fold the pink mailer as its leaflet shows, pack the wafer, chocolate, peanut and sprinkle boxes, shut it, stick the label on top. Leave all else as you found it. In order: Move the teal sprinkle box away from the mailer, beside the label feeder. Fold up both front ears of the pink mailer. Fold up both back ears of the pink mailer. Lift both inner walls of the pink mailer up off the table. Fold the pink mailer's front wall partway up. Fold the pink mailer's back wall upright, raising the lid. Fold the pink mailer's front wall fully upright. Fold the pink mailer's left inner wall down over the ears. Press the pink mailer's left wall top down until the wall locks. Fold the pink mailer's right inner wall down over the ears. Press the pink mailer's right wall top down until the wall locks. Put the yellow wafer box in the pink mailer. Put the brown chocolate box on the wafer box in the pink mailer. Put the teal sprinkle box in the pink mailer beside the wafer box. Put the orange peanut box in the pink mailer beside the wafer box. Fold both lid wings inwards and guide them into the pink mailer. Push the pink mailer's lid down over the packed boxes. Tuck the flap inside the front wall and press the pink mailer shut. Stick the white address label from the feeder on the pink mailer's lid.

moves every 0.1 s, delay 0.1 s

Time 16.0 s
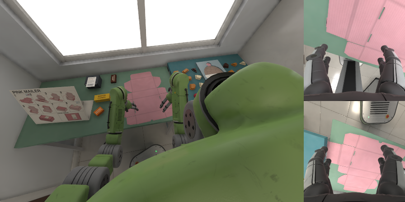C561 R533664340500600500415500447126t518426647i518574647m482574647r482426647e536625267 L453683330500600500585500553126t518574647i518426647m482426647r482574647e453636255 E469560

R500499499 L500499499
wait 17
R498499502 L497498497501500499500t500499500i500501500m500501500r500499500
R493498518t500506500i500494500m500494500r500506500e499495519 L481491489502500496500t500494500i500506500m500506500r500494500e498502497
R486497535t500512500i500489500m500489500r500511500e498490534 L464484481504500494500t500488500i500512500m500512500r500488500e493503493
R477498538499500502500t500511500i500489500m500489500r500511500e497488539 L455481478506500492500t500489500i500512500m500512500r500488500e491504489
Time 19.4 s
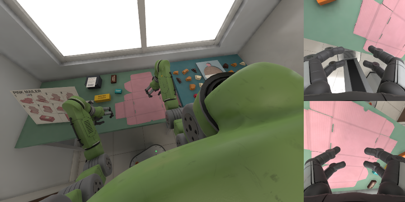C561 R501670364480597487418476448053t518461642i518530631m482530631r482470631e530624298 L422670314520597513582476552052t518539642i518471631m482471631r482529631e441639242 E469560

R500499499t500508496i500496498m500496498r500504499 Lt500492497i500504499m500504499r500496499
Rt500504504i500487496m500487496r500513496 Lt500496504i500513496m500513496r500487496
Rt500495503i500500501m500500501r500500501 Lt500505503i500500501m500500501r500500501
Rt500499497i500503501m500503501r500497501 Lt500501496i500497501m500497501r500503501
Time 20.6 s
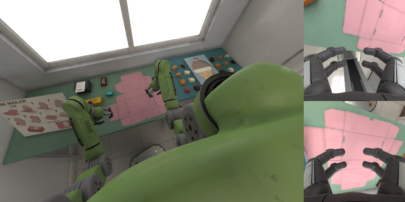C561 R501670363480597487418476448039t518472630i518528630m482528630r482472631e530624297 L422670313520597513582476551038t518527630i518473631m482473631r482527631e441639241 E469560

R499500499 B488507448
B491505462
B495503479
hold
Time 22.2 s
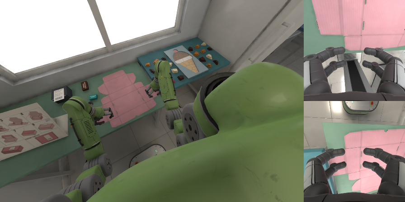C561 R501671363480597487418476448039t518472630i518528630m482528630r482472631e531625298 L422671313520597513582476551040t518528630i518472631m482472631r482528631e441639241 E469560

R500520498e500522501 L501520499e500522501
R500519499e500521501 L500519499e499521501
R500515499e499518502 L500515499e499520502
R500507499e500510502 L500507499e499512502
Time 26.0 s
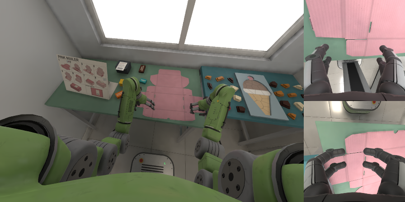C558 R578670337476597502403476508039t518472630i518528630m482528630r482472631e562625267 L484670346523597499597477498121t518568647i518431647m482431647r482569647e457639277 E506558

L496496516499483505500t500494500i500511500m500511500r500489500
L495495516499483505500t500495500i500512500m500512500r500488500
L495495515499483505500t500495500i500511500m500511500r500488500
L496494515499483505500t500494500i500511500m500511500r500489500
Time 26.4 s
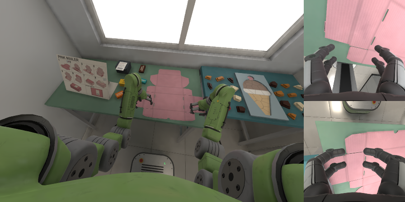C558 R578670337476597502403476508039t518472630i518528630m482528630r482472631e562625267 L482668354515599501596485523096t518557647i518445647m482445647r482555647e459637283 E506558

L496494515499483505500t500493500i500505500m500505500r500495500
L496495516500483505500t500492500i500504500m500504500r500496500
L496495516500483505500t500497500
L495495515500484504500t500495500i500515499m500515499r500485499
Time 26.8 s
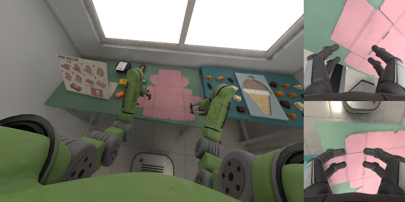C558 R578670337476597502403476508039t518472630i518528630m482528630r482472631e562625267 L480667361507600503588492547079t518549647i518454647m482454647r482546647e461634289 E506558

L495495515501484504500t500500499i500501500m500501500r500499500
L495495515502483505500t500499500i500502500m500502500r500499500
L496494515502483505500t500498500i500494500m500494500r500506500
L496494515502483504500r500504500
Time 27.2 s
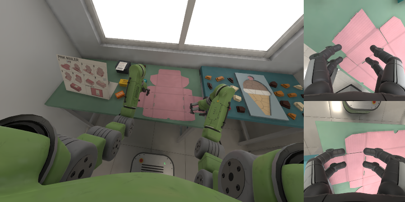C558 R578670337476597502403476508039t518472630i518528630m482528630r482472631e562625267 L478665368500600504573498568071t518546647i518460647m482460647r482540647e463630295 E506558

L496495515502483504500
L495495515502484504500
L495495515503483504500
L496495515503483504500
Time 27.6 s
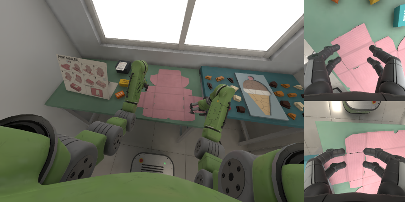C558 R578670337476597502403476508039t518472630i518528630m482528630r482472631e562625267 L475663375492600505553500585071t518544647i518457646m482457646r482544647e464626301 E506558

L496495513502486504500
L497496507501492503500
L499499501
hold
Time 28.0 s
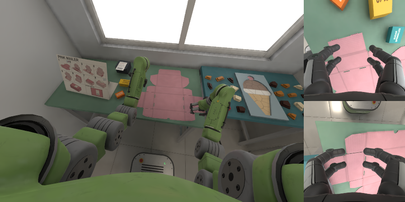C558 R578670337476597502403476508039t518472630i518528630m482528630r482472631e562625266 L474661381485599505535501594071t518544647i518457646m482457646r482544647e466622306 E506558

hold
B501500500
B508500500
B518500500
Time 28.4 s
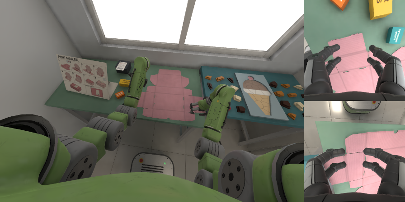C558 R578670337476597502403476508039t518472630i518528630m482528630r482472631e562625267 L474661381485599505535500594071t518544647i518457646m482457646r482544647e466622306 E506558

B528500500
B537500500
R500501503 B544500500
B547500500
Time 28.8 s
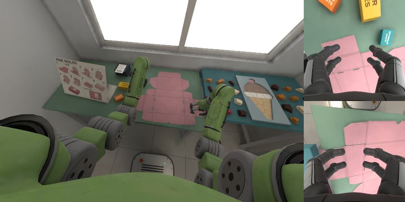C558 R578670338476597502403476508039t518472630i518528630m482528630r482472631e562625269 L474661382485599506535500594071t518544647i518456646m482456646r482544647e466622307 E506558

B547500500
B544500500
B539500500
B531499500
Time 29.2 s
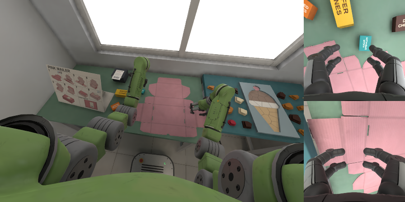C558 R578671336476597501403476508039t518472630i518528630m482528630r482472631e562625265 L474662380485599505535501594071t518544647i518456646m482457646r482544647e466622304 E506558

B521499500
B511500500
hold
hold
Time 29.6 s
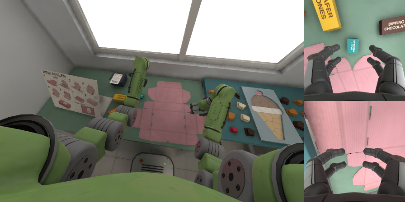C558 R578671336476597501403476508039t518472630i518528630m482528630r482472631e562625264 L474662380485599505535501594071t518544647i518457646m482457646r482544647e466622303 E506558

hold
hold
hold
hold
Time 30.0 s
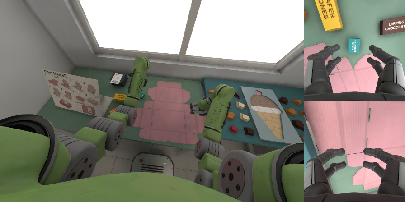C558 R578670337476597502403476508039t518472630i518528630m482528630r482472631e562625267 L474661381485599505535500594071t518544647i518456646m482456646r482544647e466622306 E506558

hold
hold
hold
hold
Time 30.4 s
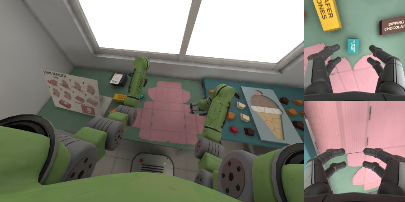C558 R578670337476597502403476508039t518472630i518528630m482528630r482472631e562625266 L474662381485599505535500594071t518544647i518456646m482457646r482544647e466622305 E506558

hold
hold
hold
hold
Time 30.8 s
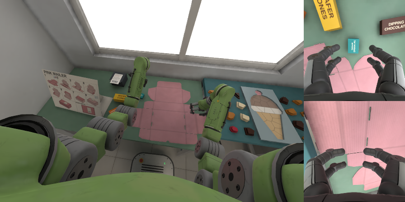C558 R578670337476597502403476508039t518472630i518528630m482528630r482472631e562625267 L474662381485599505535500594071t518544647i518456646m482457646r482544647e466622306 E506558

hold
hold
L498515499t500498500i500503500m500503500r500497500
L496531499500501500500t500495500i500505500m500505500r500495500
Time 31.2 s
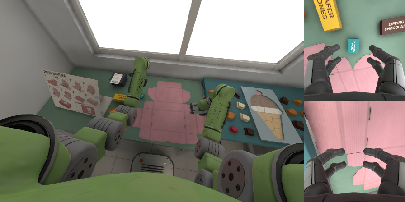C558 R578670337476597502403476508039t518472630i518528630m482528630r482472631e562625267 L474662381485599506535500594071t518544647i518457646m482457646r482544647e466622306 E506558

L495535499i500505500m500505500
L496531500501501499500t500495500i500505500m500505500r500495500
L498527499t500495500i500505500m500505500r500495500
L499522498t500495500i500505500m500505500r500495500
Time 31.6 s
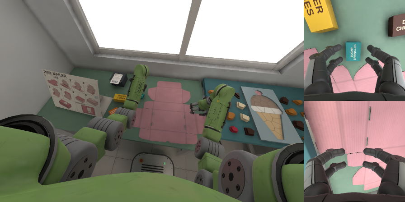C558 R578670337476597502403476508039t518472630i518528630m482528630r482472631e562625266 L472677381486599505537500593060t518538647i518462646m482462646r482538647e465625303 E506558

L499514498t500495500i500505500m500505500r500495500
L499507499t500495500i500505500m500505500r500495500
Lt500494500i500505500m500505500r500495500
Lt500494500i500505500m500505500r500495500
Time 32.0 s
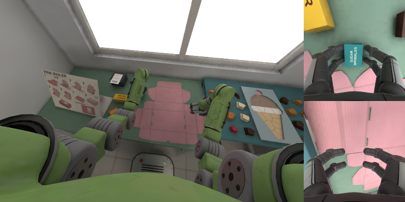C558 R578670337476597502403476508039t518472630i518528630m482528630r482472631e562625267 L472683381486599506537500593048t518532647i518468647m482468647r482533647e464626302 E506558

Lt500494500i500505500m500505500r500495500
Lt500494500i500505500m500505500r500495500
Lt500499500i500499500m500501500r500495500
Lt500497499i500502500m500502500r500498500
Lt500494498i500508498m500507498r500494498
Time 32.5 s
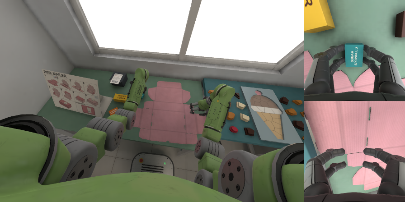C558 R578670337476597502403476508039t518472630i518528630m482528630r482472631e562625267 L472682381486599506537500593041t518527647i518470647m482471647r482528647e464626302 E506558

Lt500490497i500514497m500513497r500489497
L499498499t500489497i500516496m500516496r500487496
L496487502
L491477505m500514497
L487475507500498500500
L483479510500496500500
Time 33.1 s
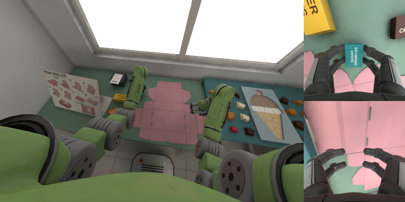C558 R578670337476597502403476508039t518472630i518528630m482528630r482472631e562625267 L470678382486599506537500593038t518526647i518472647m482472646r482527646e464625303 E506558

L478487514500494500500
L473494517500491500500
L470498519500489500500
L468499520500488500500
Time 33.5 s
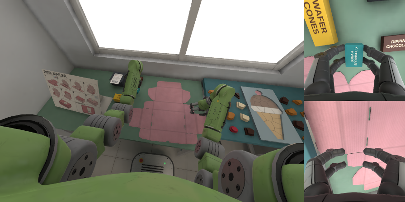C558 R578670337476597502403476508039t518472630i518528630m482528630r482472631e562625267 L461672388485599504528500596038t518526647i518472647m482472647r482527646e460620309 E506558

L468500520500488501500
L470500518501489501500
L481499510501494500500
L494499502
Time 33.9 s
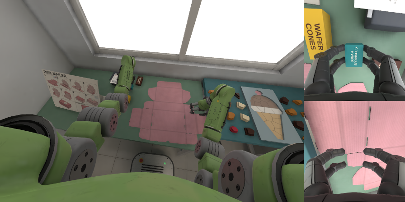C558 R578670337476597502403476508039t518472630i518528630m482528630r482472631e562625266 L447673397484599501510501599038t518526647i518472647m482472647r482527646e455609318 E506558

hold
hold
hold
hold
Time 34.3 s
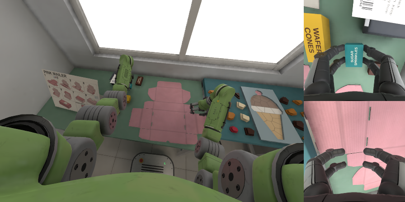C558 R578670337476597502403476508039t518472630i518528630m482528630r482472631e562625266 L446672398484599501509500600038t518526647i518472647m482472647r482527646e454608319 E506558

hold
hold
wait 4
L501511499500499500500
L501523499
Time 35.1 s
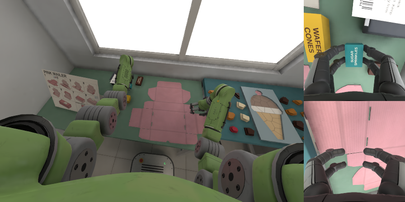C558 R578670337476597502403476508039t518472630i518528630m482528630r482472631e562625266 L446673398484599501509500600038t518526647i518472647m482472647r482527646e454608319 E506558

L500522498
L500515498
L500508499
hold
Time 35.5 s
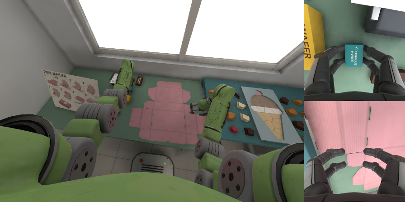C558 R578670337476597502403476508039t518472630i518528630m482528630r482472631e562625266 L446682397484599501508501600038t518526647i518472647m482472647r482527646e454607320 E506558

hold
hold
hold
hold
L499498497
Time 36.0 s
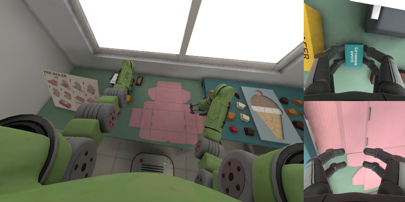C558 R578670337476597502403476508039t518472630i518528630m482528630r482472631e562625266 L446682398484599501508500600038t518526647i518472647m482472647r482527646e454606321 E506558

hold
hold
L500498499
hold
